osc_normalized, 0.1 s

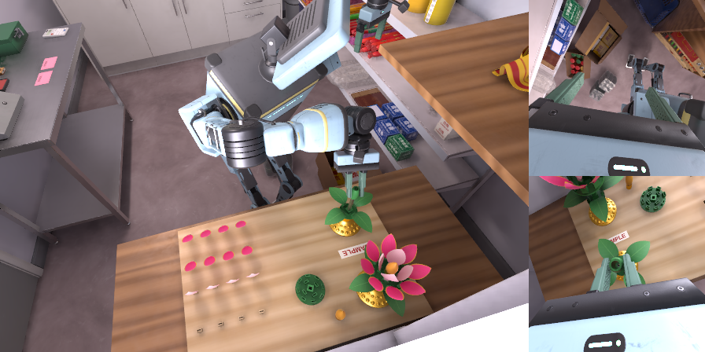R 543 -78 195, 44 -34 -84, -61 -79 0, 23. L 213 362 341, 0 0 -100, 0 -100 0, 110. Base. Camera 737 -523 890, -49 34 -81, 65 76 -7

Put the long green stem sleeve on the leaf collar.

[0.000, 0.000, -0.018, 0.000, 0.000, 0.000, 0.61, 0.000, 0.000, 0.000, 0.000, 0.000, 0.000, -1.00, 0.000, 0.000, 0.000]
